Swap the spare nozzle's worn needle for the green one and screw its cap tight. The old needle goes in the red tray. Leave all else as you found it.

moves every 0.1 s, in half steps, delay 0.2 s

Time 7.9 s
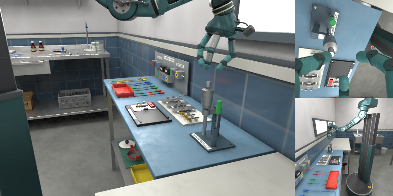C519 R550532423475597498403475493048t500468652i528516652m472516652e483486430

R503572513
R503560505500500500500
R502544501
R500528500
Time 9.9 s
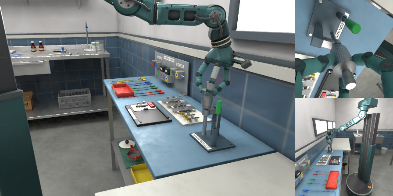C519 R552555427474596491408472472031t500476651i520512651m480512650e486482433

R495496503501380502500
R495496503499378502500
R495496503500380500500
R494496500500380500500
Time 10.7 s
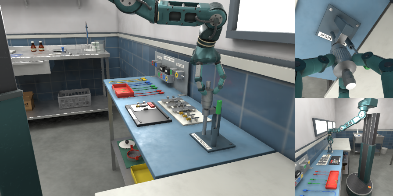C519 R551554427514596476548472417031t500476651i520512651m480512650e487480432

R497496497498380499500
R497496495498380499500
R499496496498382499500
R499496496500382500500
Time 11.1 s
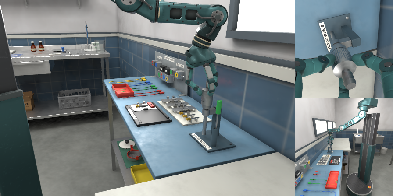C519 R551554427528596495594472482031t500476651i520512651m480512650e487480432

R501496496500382500500
R501496496501380498500
R503496497499380498500
R503496497499380498500
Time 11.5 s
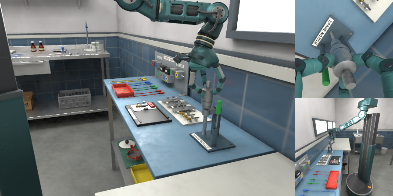C519 R551554427523596515582472551031t500476651i520512651m480512650e488479432

R504496499501380498500
R504496499501380498500
R504496501501382498500
R504496501502380499500
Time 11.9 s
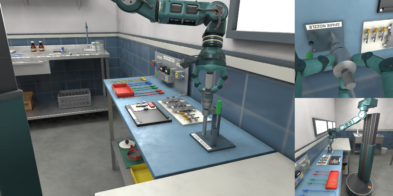C519 R551554427501596528505472596031t500476651i520512651m480512651e487480433

R503496503502380499500
R503496503502380499500
R503496505502386499500
R503496503502408499500
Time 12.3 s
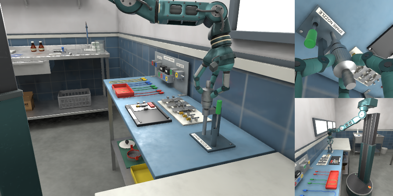C519 R552554427481596521438472573031t500476651i520512651m480512650e487481433

R501496502502434499500
R501496502502466499500
R502498501502488501500
hold
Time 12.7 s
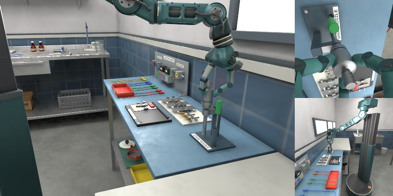C519 R552554427473596506407472525031t500476651i520512651m480512650e486482433

hold
R502496501502502501500t500520490i474485484m526485484
R500496500502504501500t500507497i490495496m509495496
R500498500502510501500t500499500i500500501m500500501
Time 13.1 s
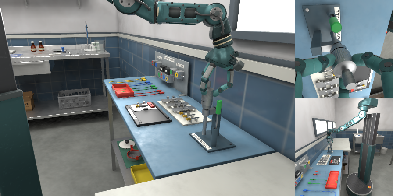C519 R552554427473596506407472524031t500476650i520512651m480512651e486481433

R500498500500518500500t500499500i501500500m499500500
R500498500500536500500t500499500i501501499m499500499
R498500499501556502500t500498500i501501499m499500499
R498500499501584502500
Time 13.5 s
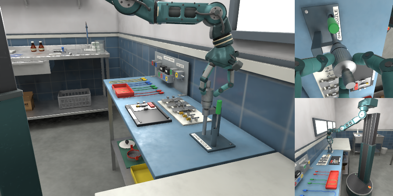C519 R552554427474596509409473532036t500474651i522513652m477513652e486482433

R497500497500604500500
R496500499500614500500
R494500498500616500500t500501500
R496500499500618500500
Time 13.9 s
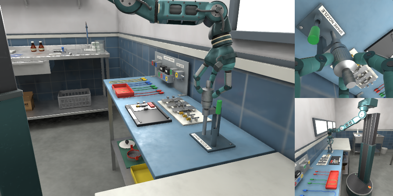C519 R552554427486596525454471584038t500472651i523514651m476514651e487481433

R496502501500618500500
R495500503500618500500
R495500503499616502500
R495500503499616502500
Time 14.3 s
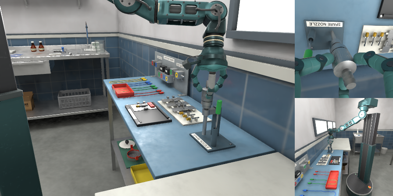C519 R551554427510596527533471590038t500473651i523514651m476514651e486481433

R497498503500616500500
R497500503500616500500
R499500504500618500500
R501498504500618500500
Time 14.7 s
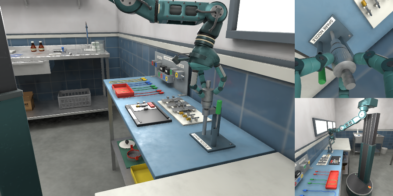C519 R551554427525596513584471545038t500472651i523514651m476514651e487481433

R499500504502616501500
R501500504502616501500
R501500502500618500500
R501500502500618500500
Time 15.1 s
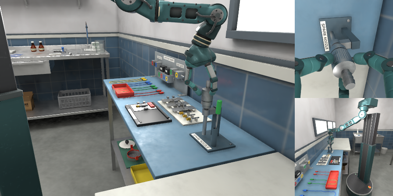C519 R551554428526596488586472458038t500473651i523514651m476514651e488480433

R501500502500616500500
R504500501500616500500
R504500499501616498500
R504500499501616498500
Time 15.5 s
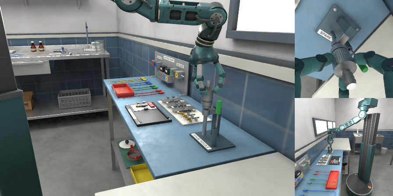C519 R551554428510596473536471411038t500473651i524514651m476514651e487480433

R502500499500616500500
R504500499500618500500
R503502497501618498500
R503500497501618498500
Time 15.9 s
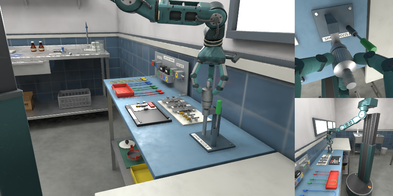C519 R552554428487596474458471414038t500473651i524514651m476514651e487480433

R501500496500612500500
R502498499500590500500
R500500500500564500500
R500500500500534500500
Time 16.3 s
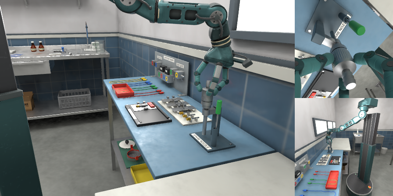C519 R552554427472596494407471478038t500473651i524514651m476514651e487480432

Rt500499500i502501500m499501500
hold
hold
Rt500500501i500500501m500500501
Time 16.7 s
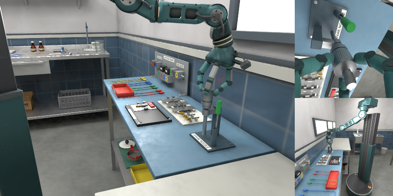C519 R552554427472596498404471492040t500472651i525514651m476514651e487480432

Rt500502501i498499501m502499501
Rt500502501i498499501m502499501
Rt500503501i497498501m503498501
Rt500499500i496498500m504498500
Ri496498500
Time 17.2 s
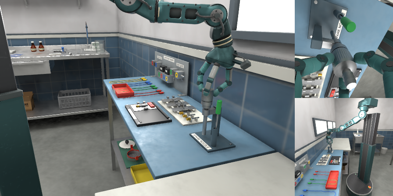C519 R552554427471596498405471492036t500473653i523513653m478513653e487480432

Rt500512495i486492493m514492493
Rt500524490i473484484m527485484
R500500500500498500500t500525488i471483481m529483481
R499500502498480499500t500521490i474485484m526485484
R499500504498454499500t500520491
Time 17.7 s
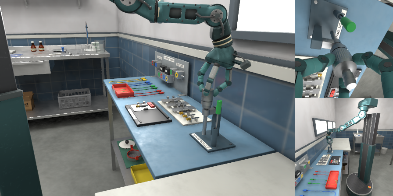C519 R552554427472596498405471491032t500476652i521512652m479512652e487480432

R497500503500422500500
R497500505501398502500i473485484m526485484
R497500505499384502500
R495500503500380500500t500521490i472485483m527485483
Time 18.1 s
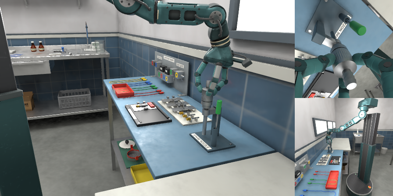C519 R552554427476596486415472455032t500476651i521512652m480512652e486481433

R495500503500380500500t500523489i471484481m529484481
R494500500499380502500t500525487i468482478m532483478
R496500501499380502500t500526487i467482478m532482478
R496500499499382502500i467482477m532482478
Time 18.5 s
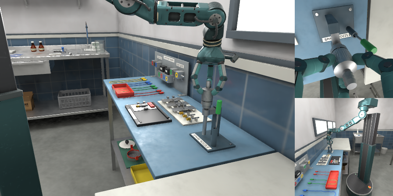C519 R551554428497596472489471405031t500476651i521512652m480512651e486481433

R496500499500382500500i467482477m533482478
R497500497500380500500
R497500497498380499500i467482478m533483478
R499500498498382499500i467482478m532483478
